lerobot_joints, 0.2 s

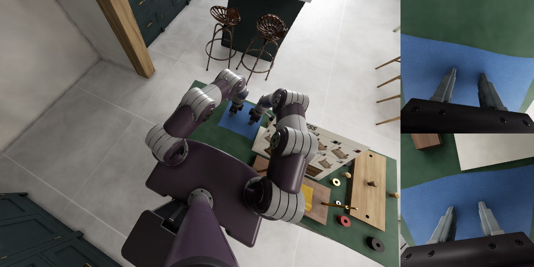R joints -10 70 17 63 0 31 -80, 531 -104 17, 0 0 -100, -100 -1 0, 44. L joints -18 72 16 58 0 33 -72, 529 38 17, 1 0 -100, 100 0 1, 44. Torso joints 806. Base. Camera -6 25 855, 32 16 -93, 45 -89 0
{"right_j1.pos": -10.3, "right_j2.pos": 70.1, "right_j3.pos": 16.6, "right_j4.pos": 62.8, "right_j5.pos": -0.1, "right_j6.pos": 30.5, "right_j7.pos": -80.0, "right_grip.pos": 47, "left_j1.pos": -17.9, "left_j2.pos": 72.1, "left_j3.pos": 15.9, "left_j4.pos": 58.5, "left_j5.pos": -0.2, "left_j6.pos": 33.0, "left_j7.pos": -71.9, "left_grip.pos": 47, "t1.pos": 805.5, "forward.pos": 0.0, "left.pos": 0.0, "turn_left.pos": 0.0}

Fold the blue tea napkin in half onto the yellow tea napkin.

{"right_j1.pos": -10.3, "right_j2.pos": 70.8, "right_j3.pos": 16.4, "right_j4.pos": 62.3, "right_j5.pos": 0.0, "right_j6.pos": 30.7, "right_j7.pos": -80.1, "right_grip.pos": 40, "left_j1.pos": -17.8, "left_j2.pos": 72.7, "left_j3.pos": 15.8, "left_j4.pos": 58.0, "left_j5.pos": -0.2, "left_j6.pos": 33.1, "left_j7.pos": -71.9, "left_grip.pos": 40, "t1.pos": 805.5, "forward.pos": 0.0, "left.pos": 0.0, "turn_left.pos": 0.0}
